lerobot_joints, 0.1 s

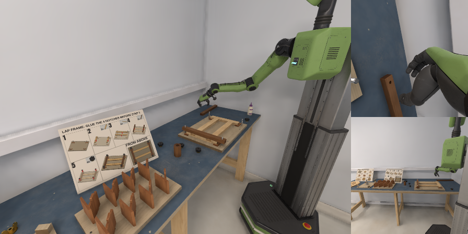R joints 9 39 77 -64 9, 464 -565 116, -28 -50 -82, 93 -35 -10, 49, tips 15 15 124, 24 79 125, 7 79 125, -10 41 66. Torso joints 858. Base. Camera 885 805 567, -10 -92 -37, -99 12 -3
{"j1.pos": 8.7, "j2.pos": 39.0, "j3.pos": 77.1, "j4.pos": -63.9, "j5.pos": 8.9, "grip.pos": 51, "thumb_x.pos": 14.8, "thumb_y.pos": 15.0, "thumb_z.pos": 124.0, "index_x.pos": 23.9, "index_y.pos": 78.7, "index_z.pos": 125.1, "middle_x.pos": 6.6, "middle_y.pos": 78.7, "middle_z.pos": 125.2, "ring_x.pos": -9.9, "ring_y.pos": 40.5, "ring_z.pos": 65.6, "t1.pos": 857.8, "forward.pos": 0.0, "left.pos": 0.0, "turn_left.pos": 0.0}

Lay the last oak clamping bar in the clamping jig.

{"j1.pos": 8.3, "j2.pos": 42.9, "j3.pos": 69.2, "j4.pos": -60.7, "j5.pos": 17.3, "grip.pos": 51, "thumb_x.pos": 14.9, "thumb_y.pos": 14.8, "thumb_z.pos": 124.0, "index_x.pos": 23.2, "index_y.pos": 78.4, "index_z.pos": 125.1, "middle_x.pos": 6.5, "middle_y.pos": 78.7, "middle_z.pos": 125.1, "ring_x.pos": -9.9, "ring_y.pos": 40.5, "ring_z.pos": 65.7, "t1.pos": 857.8, "forward.pos": 0.0, "left.pos": 0.0, "turn_left.pos": 0.0}
